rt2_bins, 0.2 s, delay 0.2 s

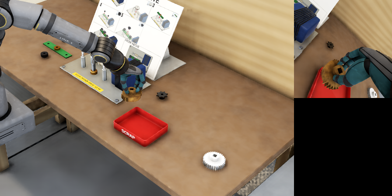R 432 -305 127, 0 1 -100, 97 -23 0, 21, tips 13 22 104, 21 56 105, 5 54 105. Base. Camera -460 -1306 1058, 56 58 -58, 73 -68 2

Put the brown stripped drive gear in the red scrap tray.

0 125 119 114 128 128 125 237 128 128 128 128 128 128 128 128 128 128 128 128
